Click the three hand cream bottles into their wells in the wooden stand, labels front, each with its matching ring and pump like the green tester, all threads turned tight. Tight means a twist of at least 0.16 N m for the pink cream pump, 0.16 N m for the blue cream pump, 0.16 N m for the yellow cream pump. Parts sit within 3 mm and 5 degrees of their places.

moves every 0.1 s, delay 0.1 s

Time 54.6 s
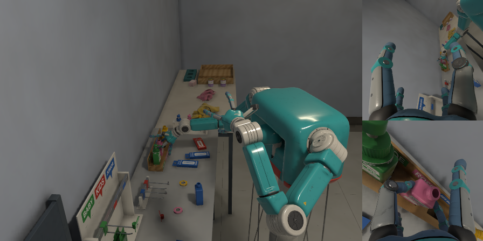C526 R455764711425565510512498599046t500472621i581500620m500532622r415500618e565718699 L535637544473508596594522524126t500573623i573500623m500427623r427500623e574690457

R502514500
R502516500
R503519501t500539472m500447453
R503520501
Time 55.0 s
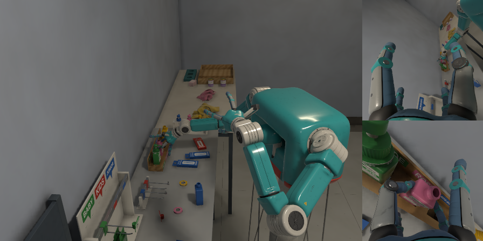C526 R455765711424564511512498599046t500472621i581500620m500532622r415500618e565719698 L535637544473507596594522524126t500573623i573500623m500427623r427500623e574690457

R502522501
R502524501
R503524501
R503522502
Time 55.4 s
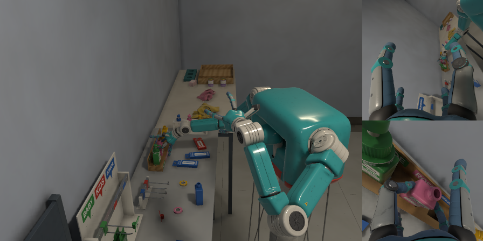C526 R455765710423563511512498599046t500473620i581500620m500533621r415500618e565719698 L536637543473507596594522524126t500573623i573500623m500427623r427500623e574690457

R503519502
R503516502
R503514502
R503512502
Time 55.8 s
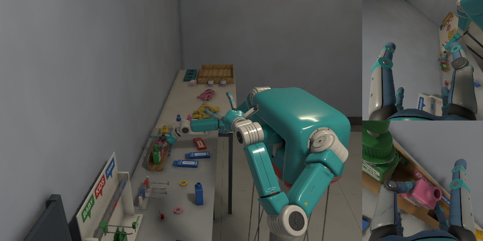C526 R455765710424564511512498599046t500473620i581500620m500533621r415500618e565719698 L535637544473507596594522524126t500573623i573500623m500427623r427500623e574690457

R503509501
R503507501
hold
hold
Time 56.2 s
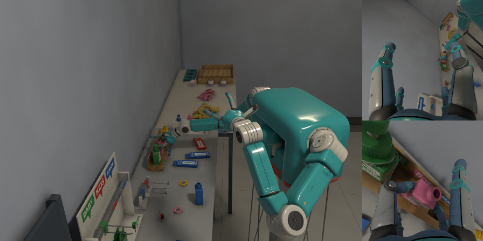C526 R455765710425565511512498599046t500473620i582500620m500533621r415500618e565719699 L535637544473508596594522524126t500573623i573500623m500427623r427500623e574690457

hold
R503503501
R503499501
hold
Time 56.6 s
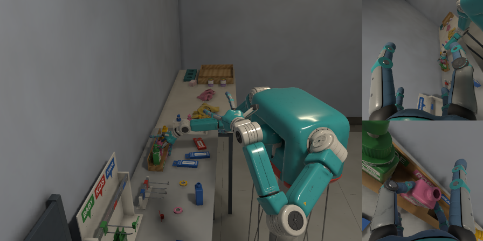C526 R455765710425566510512498599046t500473620i582500620m500533621r415500618e566719699 L535637544473508596594522524126t500573623i573500623m500427623r427500623e574690457

R503499501
hold
hold
R502498501
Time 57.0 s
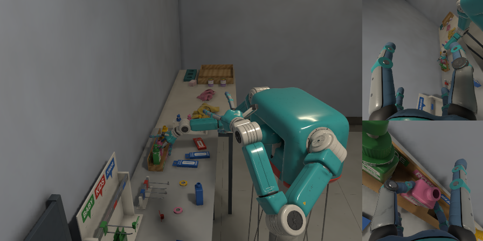C526 R455765711426566510512498599046t500473621i582500620m500533621r415500618e566718699 L534637544473508596594522524126t500573623i573500623m500427623r427500623e574690457

R502497501
hold
hold
hold
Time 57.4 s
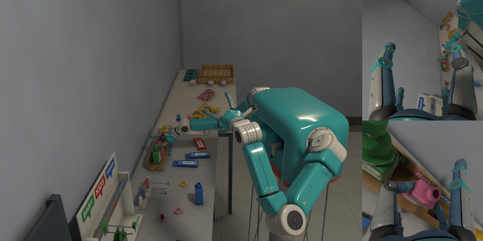C526 R455765711426566510512498599046t500473621i582500619m500532622r415500618e566718699 L534637544473508596594522524126t500573623i573500623m500427623r427500623e574690457

R502496501
R502495501
hold
hold
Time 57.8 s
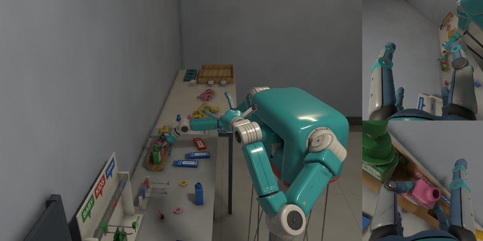C526 R455765711426567510512498599046t500473621i582500619m500532622r415500618e566718699 L534637544473508596594522524126t500573623i573500623m500427623r427500623e574690457

hold
R502496501t500522489i501500499m500465483
Rt500500499i501500500m500499500
Rt500499500m500501500
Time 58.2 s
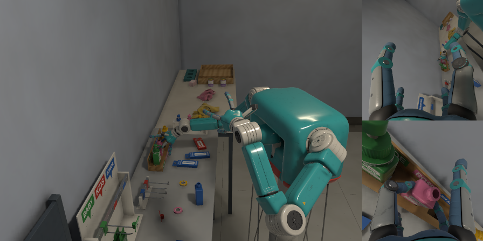C526 R455765711426566510512498599047t500472621i581500620m500533622r415500618e566718699 L534637544473508596594522524126t500573623i573500623m500427623r427500623e574690457

R502496501t500498500i501500499m500502500
R502495500t500498500m500503500
R503495500t500492500i504500497m500508500r497500498
R509490499t500489501i509500494r494500496e509497508
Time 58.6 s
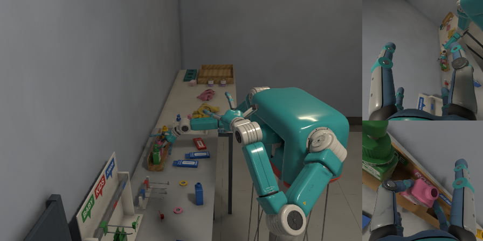C526 R455763711426566510512498599054t500468621i582500619m500535622r415500618e566718700 L534637544473508596594522524126t500573623i573500623m500427623r427500623e574690457

R517481497500499500500t500493502i511500492m500504501
R526470493504495499500t500493502i510500492m500505501r496500497
R531462487508490499500t500496501i507500494r497500497
R531459474513484498500i505500496r497500497
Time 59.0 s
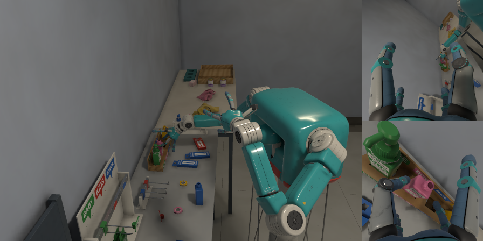C526 R464754709426566510507494600071t500458623i592500612m500542623r411500614e577714707 L534637544473508596594522524126t500573623i573500623m500427623r427500623e574690457

R527460462518478498500t500498500r497500497
R520466451522474498500r496500497e508474519
R515473444524472498500e496474516
R511479440525470499500
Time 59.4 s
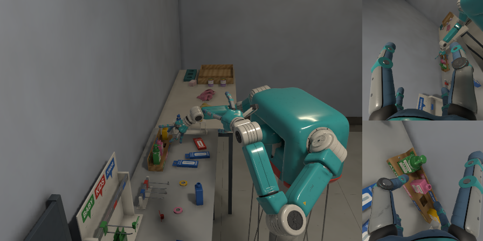C526 R474738692425566503475467591075t500456623i596500609m500544623r410500614e581704715 L535637544473508596594522524126t500573623i573500623m500427623r427500623e574690457

R509485437526469499500r497500497
R507490437526469500500r497500497
R506494437526470501500r497500497
R506498437525471501500r495500496
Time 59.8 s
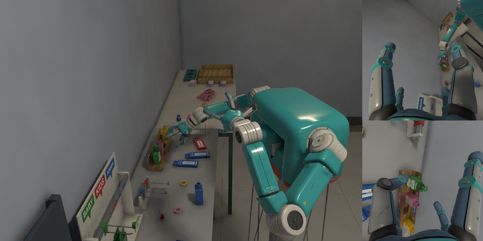C526 R478733665426567495441438552075t500455623i596500609m500544623r408500613e570699715 L535637544473508596594522524126t500573623i573500623m500427623r427500623e574690457

R507501437523472502500
R508502440520476502500e464508479
R509501446516480502500
R508500458511486501500
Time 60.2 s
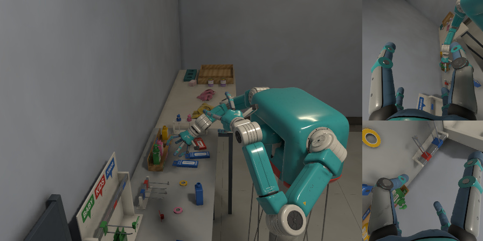C526 R482734638427567488432426504075t500455623i596500609m500544623r405500610e555702707 L534637544473508596594522524126t500573623i573500623m500427623r427500623e574690457

R506500472507492501500
R504499486503496501500
hold
hold
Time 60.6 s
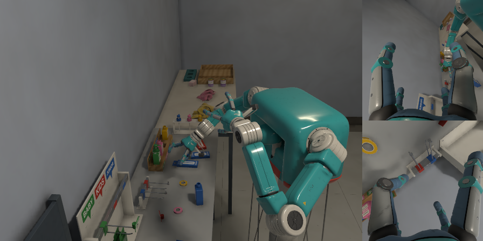C526 R484734628427567486434426490075t500455623i596500609m500544623r404500609e551705702 L534637544473508596594522524126t500573623i573500623m500427623r427500623e574690457

hold
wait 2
R500499500
hold
hold
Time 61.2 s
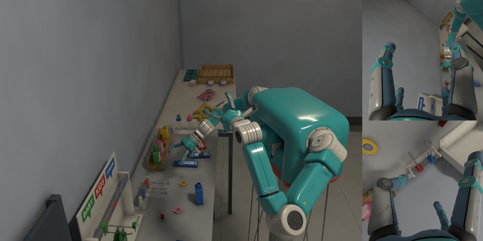C526 R484734628427567485434426490075t500455623i596500609m500544623r404500609e551705702 L534637544473508596594522524126t500573623i573500623m500427623r427500623e574690457

hold
B500500496
B500500484
B500500466
R502499502 B500499450
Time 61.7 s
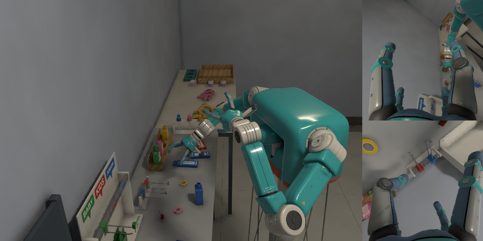C526 R485734631427567487434426492075t500455623i596500609m500544623r404500609e556705704 L533637546476508597595522522126t500573623i573500623m500427623r427500623e568690459

L500499502 B500498440
R500500501 B500497434
R500499501 B500495432
B500493438
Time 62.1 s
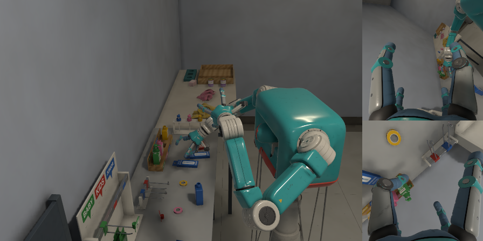C526 R496734652426567500433426504075t500455623i596500609m500544623r404500609e581705711 L529637559493508599597522505126t500573623i573500623m500427623r427500623e547690468

B500491449
L500499500 B500489463
R499499499 B499488481
hold
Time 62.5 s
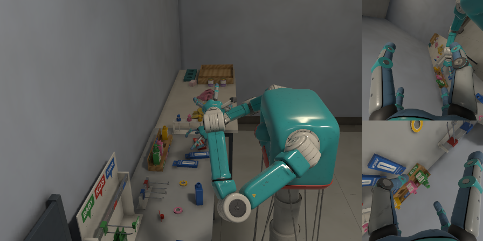C526 R507734667426567511434426513075t500455623i596500609m500544623r404500609e595705713 L526637570507508599597522491126t500573623i573500623m500427623r427500623e534690475

R501498498 L502498498
hold
hold
R499499498 B500500500
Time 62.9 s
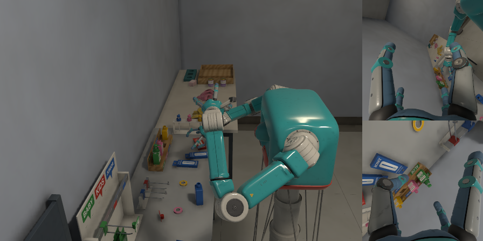C526 R507734666426567511434426513075t500455623i596500609m500544623r404500609e595705713 L526637570507508599597522491126t500573623i573500623m500427623r427500623e534690475

R497499489503496500500
R493500479508492499500
R489500464514486498500
R488500451519479497500
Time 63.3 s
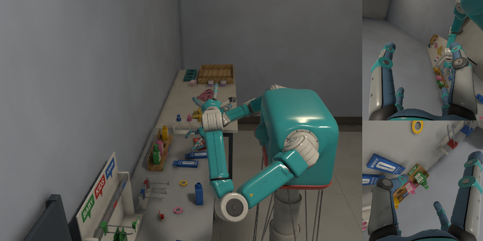C526 R504734660426567510433426501075t500455623i596500609m500544623r404500609e587707709 L526637570507508599597522491126t500573623i573500623m500427623r427500623e534690475

R492500443524474497500
R499501441528470497500e455495475
R509504442530468497500e459493475
R518507444530467498500e465494474
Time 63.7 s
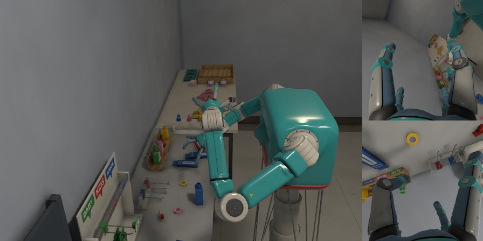C526 R503735635425567504441437449075t500455623i596500609m500544623r404500609e568706698 L526637570507508599597522491126t500573623i573500623m500427623r427500623e534690475

R527512448530467498500e471497474
R532515452530468499500e474499472
R536519457528470500500e478502471
R535522462525473500500
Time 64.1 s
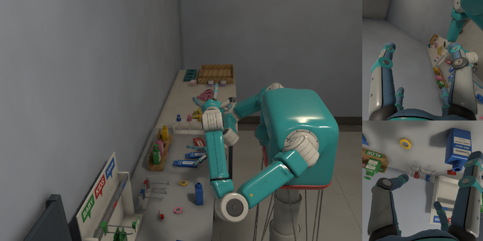C526 R515741614425567498477471407075t500455623i596500609m500544623r404500609e557706686 L526637570507508599597522491126t500573623i573500623m500427623r427500623e534690475

R526525470520478500500
R515525479514485500500
R505520489508491500500
R498513495504495500500
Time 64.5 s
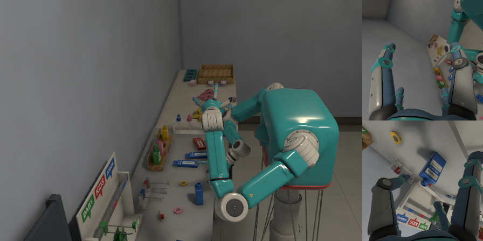C526 R524752602426567494505497400075t500455623i596500609m500544623r404500609e554708677 L526637570507508599597522491126t500573623i573500623m500427623r427500623e534690475

R495506499502498500500
R497503500
hold
hold
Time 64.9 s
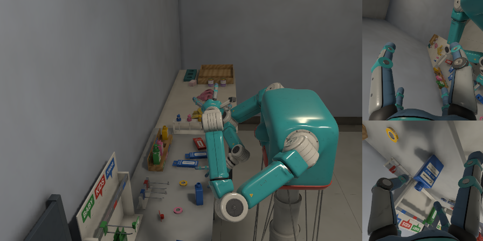C526 R523755601426567494509500400075t500455623i596500609m500544623r404500609e554708676 L526637570507508599597522491126t500573623i573500623m500427623r427500623e534690475

hold
R493503500500499500500
R486508499
R485509499
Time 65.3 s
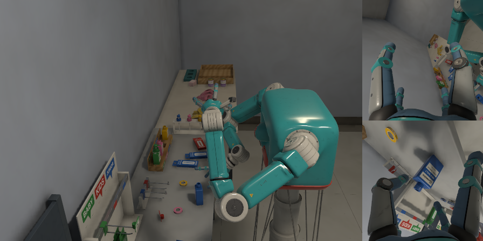C526 R520756601426567493509500400075t500455623i596500609m500544623r404500609e554708676 L526637570507508599597522491126t500573623i573500623m500427623r427500623e534690475

R488509499
R489510499
R489512499t500504500m500496500
R489512499t500512500m500488500
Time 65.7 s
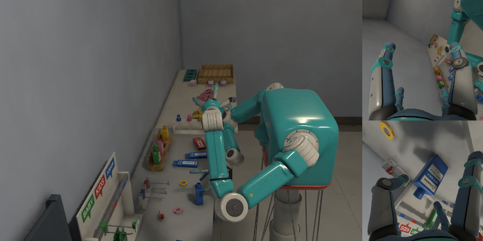C526 R515761601426567493509500400075t500455623i596500609m500544623r404500609e554708675 L526637570507508599597522491126t500573623i573500623m500427623r427500623e534690475

R490510499t500512500
R494506500t500512500m500488500
Rt500505499m500492499e498497500
Rt500519493i498500502m500472489r501500501
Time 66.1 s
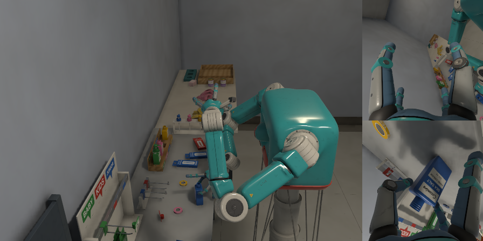C526 R511765600426567493509500400052t500468623i596500609m500533624r404500609e553709674 L526637570507508599597522491126t500573623i573500623m500427623r427500623e534690475

Rt500533481i496500503m500455470r504500503
Rt500541469i494500505m500448452r506500505
Rt500540470i494500505m500450454r506500505
Rt500540471i495500504m500449454r505500504
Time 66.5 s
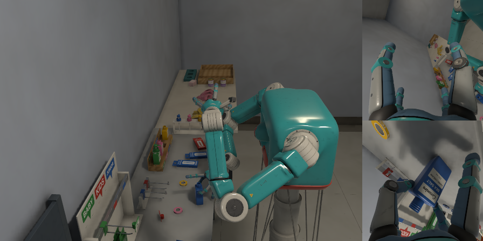C526 R511765601426567493509500400045t500472621i592500612m500530622r408500612e553708674 L526637570507508599597522491126t500573623i573500623m500427623r427500623e534690475

Rt500539472i495500504m500448453r505500504
Rt500538473i495500503r505500503
hold
hold
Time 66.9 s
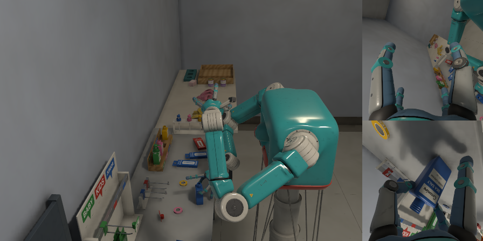C526 R511765601426567493509500400044t500472621i586500617m500530622r414500617e553708674 L526637570507508599597522491126t500573623i573500623m500427623r427500623e534690475

Ri495500503r504500503
R501498499i494500503r506500503
R501497499
R501497499i496500502r501500500
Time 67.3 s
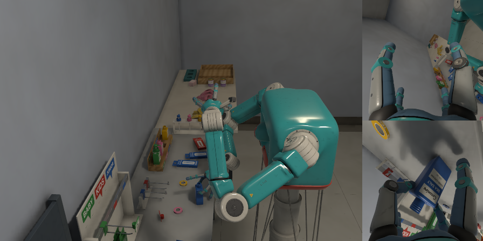C526 R511765600426567493509500400044t500472621i581500620m500530622r419500620e553708674 L526637570507508599597522491126t500573623i573500623m500427623r427500623e534690475

Ri496500502r502500501
Rr503500501
hold
R501496500
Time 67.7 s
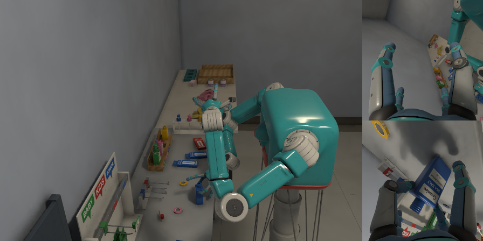C526 R511765600426567493509500400044t500472621i577500622m500530622r422500621e553708674 L526637570507508599597522491126t500573623i573500623m500427623r427500623e534690475

R501487500
R501475501
R502459507499501500500
R504448515499502500500
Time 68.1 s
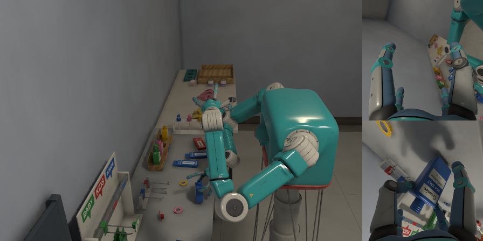C526 R511758601426567493509500400044t500472621i576500622m500530622r424500621e551704676 L526637570507508599597522491126t500573623i573500623m500427623r427500623e534690475

R506448527500503500500e496472526
R508452536500504500500
R509458544500504500500
R510465550500504500500
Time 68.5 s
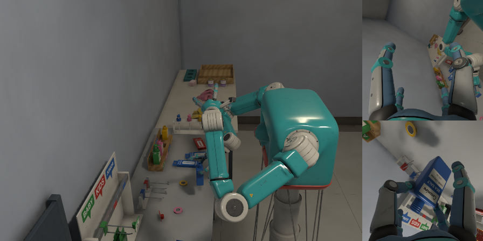C526 R513737614426567496505499400044t500472621i576500622m500530622r424500621e552692691 L526637570507508599597522491126t500573623i573500623m500427623r427500623e534690475

R510471554500504501500
R510476552500504501500
R507484537501503500500e523476529
R504493520501502500500e512485514
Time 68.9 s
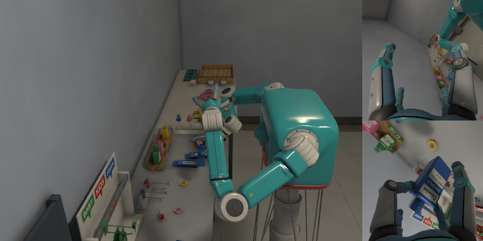C526 R517726636426567500499499400044t500472621i576500622m500530622r424500621e563681708 L526637570507508599597522491126t500573623i573500623m500427623r427500623e534690475

R502496511
R502496509500501500500
R503497506499500500500e515515506
R503497506e531547504
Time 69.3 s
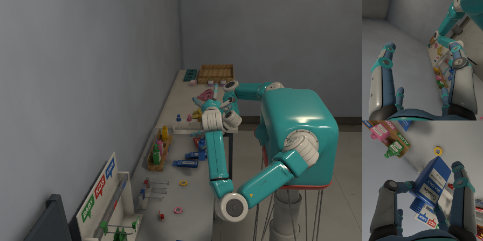C526 R517725641426567502497500400044t500472621i576500622m500530622r424500621e568680712 L526637570507508599597522491126t500573623i573500623m500427623r427500623e534690475

R503496510500501500500e542566498
R502495512e544568488
R502495513501501501500e543565478
R502496512t500538474m500449452r501500500e540561469
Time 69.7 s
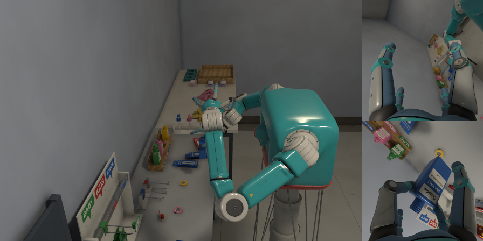C526 R518724645426568502497499400044t500472621i576500622m500530622r424500621e586708708 L526637570507508599597522491126t500573623i573500623m500427623r427500623e534690475

R503496513500502501500e536556462
R502496513500502501500e532551453
R502497513501502501500e529548443
R502496513e524545425
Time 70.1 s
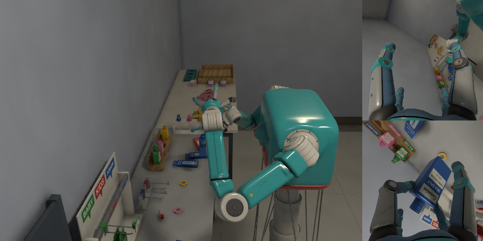C526 R518723650426567503495499400044t500472621i576500622m500530622r425500622e600730688 L526637570507508599597522491126t500573623i573500623m500427623r427500623e534690475

R503497514501501501500e518538412
R503498514501501501500e509524413
R503499513501502500500e503511438
R502499512e501502485
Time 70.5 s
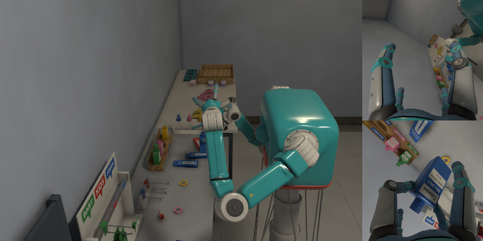C526 R519723657426567505493499400044t500472621i576500622m500530622r425500622e606742655 L526637570507508599597522491126t500573623i573500623m500427623r427500623e534690475

R502498513500501500500e504498522
R503497514500501500500e505495537
R505497520500502500500e511489552
R507497529500502500500e517487553
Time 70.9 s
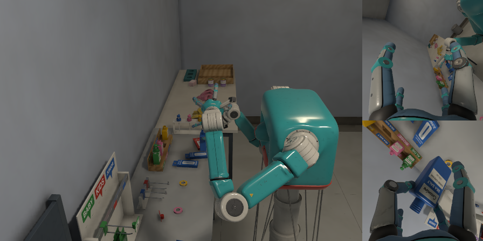C526 R520723663426567507491500400044t500472621i576500622m500530622r425500622e608739670 L526637570507508599597522491126t500573623i573500623m500427623r427500623e534690475

R508498537500503501500e519489537
R509500543500503501500e521493522
R510503551500504500500e523492518
R511505558500504500500e525491517
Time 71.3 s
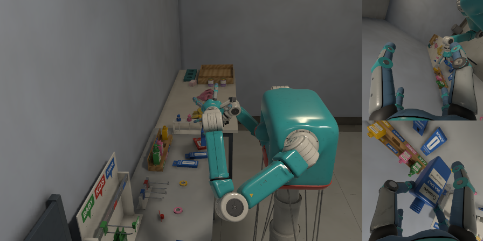C526 R523723680426567510487500401044t500472621i576500622m500530622r425500622e617735683 L526637570507508599597522491126t500573623i573500623m500427623r427500623e534690475

R511506561500504500500e523490515
R511506558500504500500e519490514
R510505554500503501500e516491513
R508504544500503501500e511493511
